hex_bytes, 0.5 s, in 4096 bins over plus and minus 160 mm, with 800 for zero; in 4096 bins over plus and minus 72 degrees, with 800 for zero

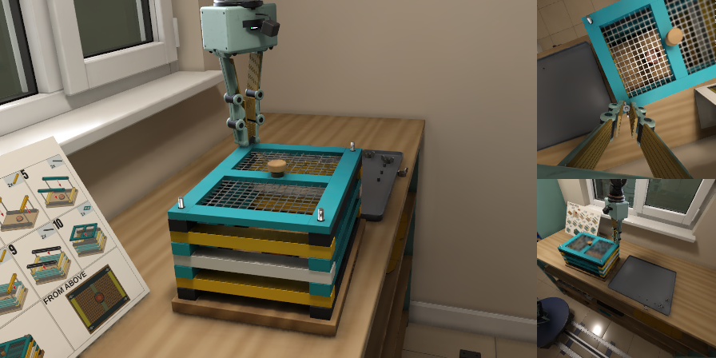R -57 289 985, 0 100 0, -73 0 -68, 15. Base. Camera 492, -2 37 93, 100 5 0

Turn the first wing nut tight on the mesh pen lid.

7F58008007FE801373C01800800800
